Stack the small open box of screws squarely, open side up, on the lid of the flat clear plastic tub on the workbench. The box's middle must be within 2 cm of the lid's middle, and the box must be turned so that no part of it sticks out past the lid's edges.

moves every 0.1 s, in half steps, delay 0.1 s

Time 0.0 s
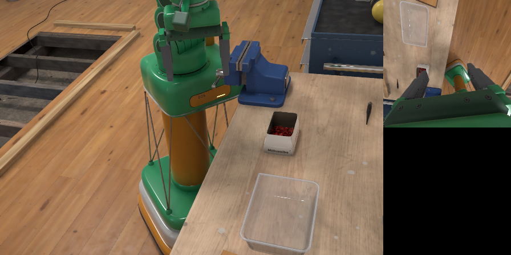C536 R495599427500600500400500496094e475525491

hold
R508506506497502500500
R525516517490506503500
R539526528485510503500
R551534535480514502500e476512537
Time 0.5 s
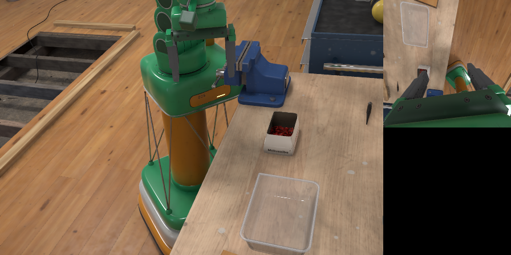C536 R500602430498600493400498501094e473524496

R558540540478516503500e479526534
R568544543475516503500e491528531
R571548545475516503500e506530525
R573550547473516502500e523528523
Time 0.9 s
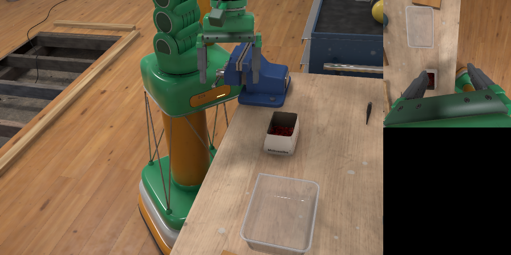C536 R512610439494597477401496512094e470528501

R574552545472518503500e550510524
R571554545472518503500e581492530
R570558544472516503500
R566564542475516503500
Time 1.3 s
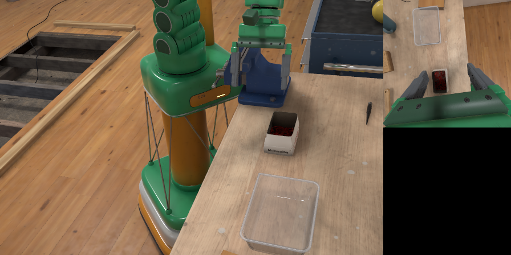C536 R528622449487590458403498526094e482530507

R560568540482514501500
R551568532492506501500
R535564520
R523554510
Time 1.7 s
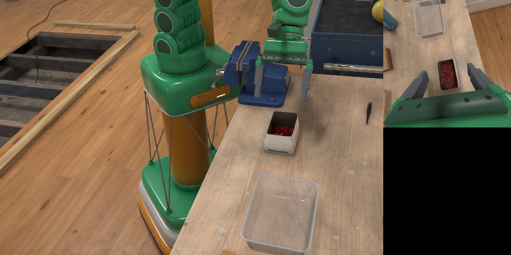C536 R540637457482584449406499533094e507532513

R510536503
R502516501
hold
hold
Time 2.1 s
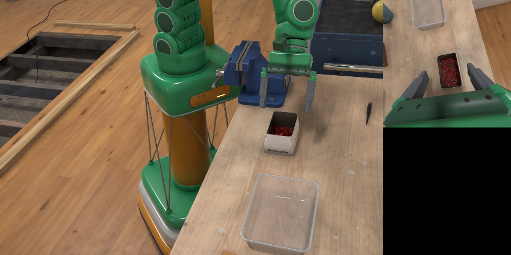C536 R542644458482584449406499533094e514535511

hold
R497522495e517506498
R492544491
R493556489498500499500
R493556489
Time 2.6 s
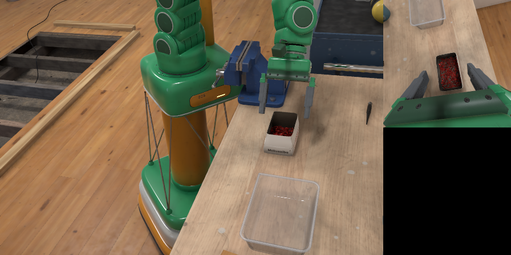C536 R541649457482584450406499533094e517537510

R495548491
R496536492
R498524496
R501512498
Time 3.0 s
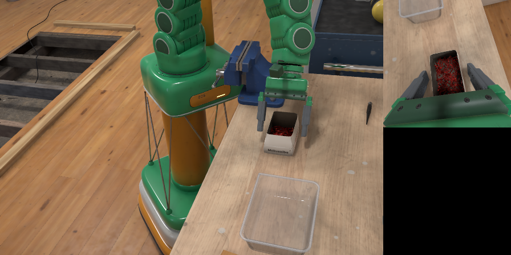C536 R540659455482584449406500533094e524543508

hold
hold
R499498502500500500474
hold
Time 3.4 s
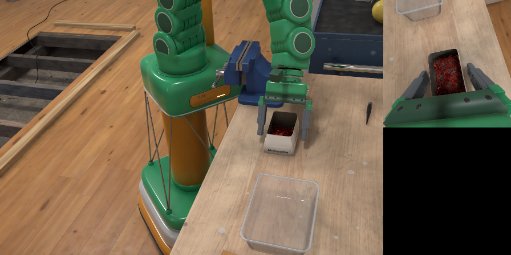C536 R540661455482584449406500533094e525544507

R500500500
hold
hold
hold
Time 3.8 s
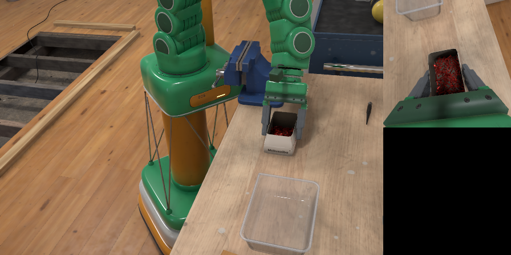C536 R540661455482584449406500533071e525544507

R500486497500500500496
R498468493
R496448482
R495434468
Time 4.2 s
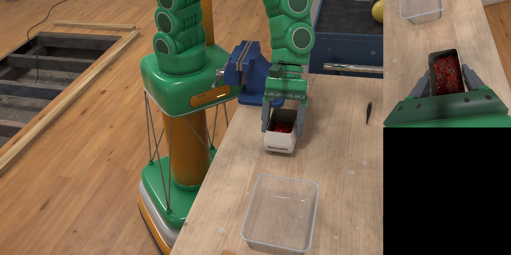C536 R540655453482584449405500533071e519541507

R489434446
R487444429
R483456418
R483462411e478502460
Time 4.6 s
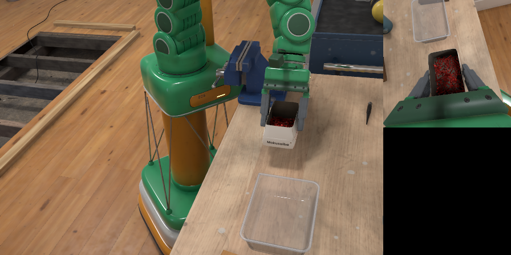C536 R538644440482584450406500533071e511539502

R483472411e486508459
R483480408e490514454
R484486406e496520454
R484488406e500524452
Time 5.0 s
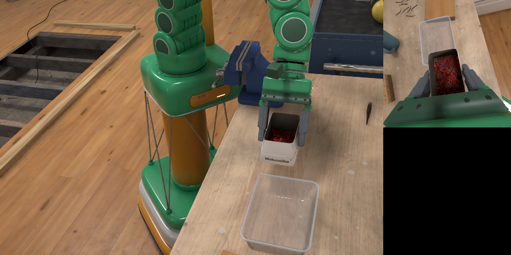C536 R534640420482585450406500533071e506541492

R484494406e506526454
R486502411e511530453
R487502416e515532458
R491502430e517528465
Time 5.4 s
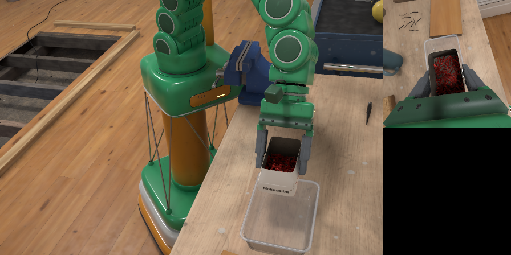C536 R530640399482585450406500533071e506547481

R494506449e517524472
R497500465e512516481
R502498484e509506492
R504496495e505500497
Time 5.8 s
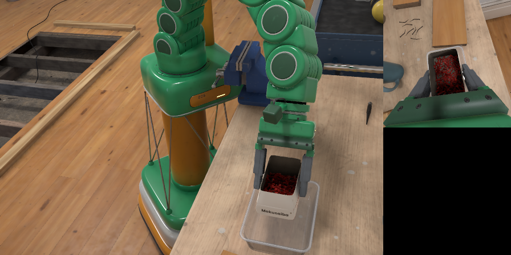C536 R528642389482584449406500533071e509553475

R503496500500500500500e503498500
hold
hold
hold
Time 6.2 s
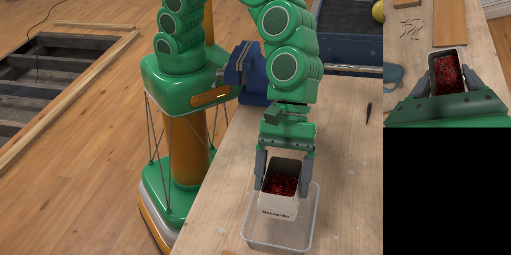C536 R529642388482584449406500533071e510553475

hold
hold
R500510500
R500526500
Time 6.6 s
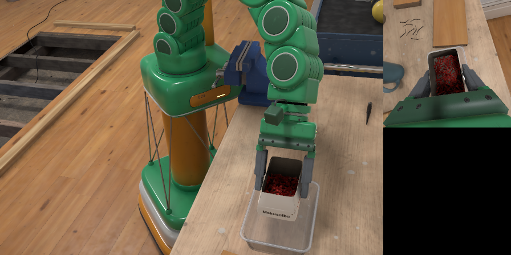C536 R529642388482584449406500533071e510553475

R500530500
R500524503
R500514503
R499508502500500500523
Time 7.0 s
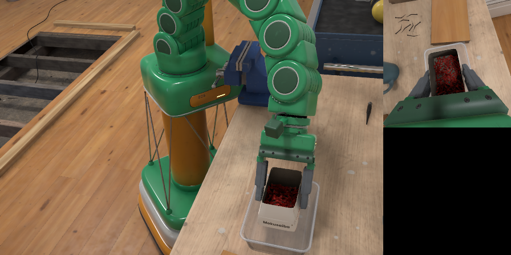C536 R529649388482584449406500533071e510557473

hold
hold
hold
R500502500
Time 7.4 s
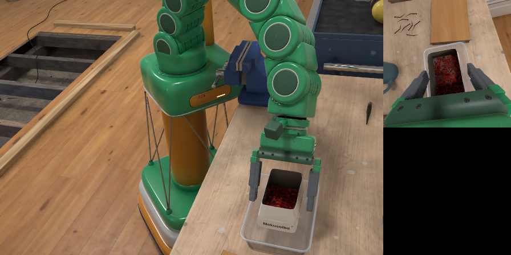C536 R529649388482584449406500533094e510558473

hold
hold
hold
R501478506
R504456511
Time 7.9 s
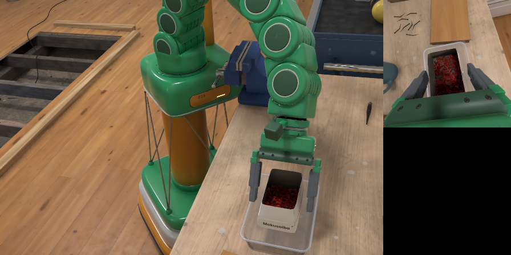C536 R529650388482584449406500533094e510558473

R508434522
R511418531
R516408541
R517410549
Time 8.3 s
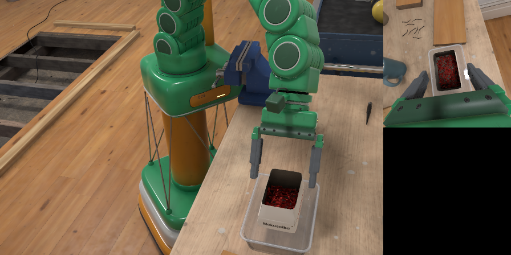C536 R530636393482584449406500533094e508549478

R517430544
R513450533
R505476519
hold
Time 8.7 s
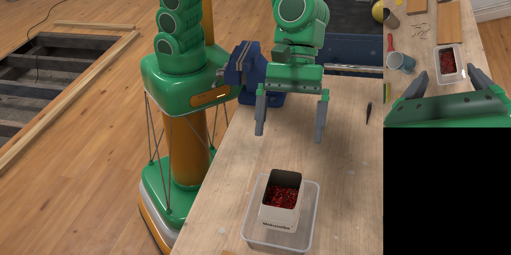C536 R533620402482584449406500533094e506538487

hold
hold
hold
hold
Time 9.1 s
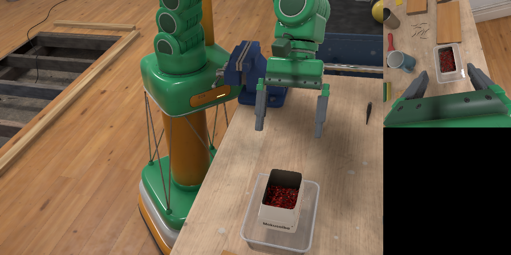C536 R534619403482584449406500533094e507538487

hold
hold
hold
hold
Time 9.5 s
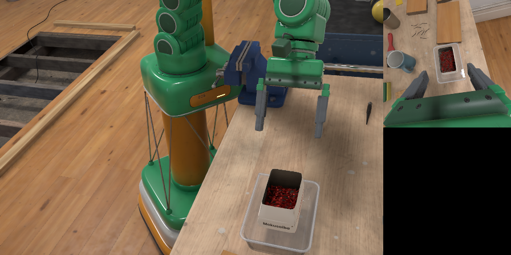C536 R534619403482584449406500533094e507538487

done
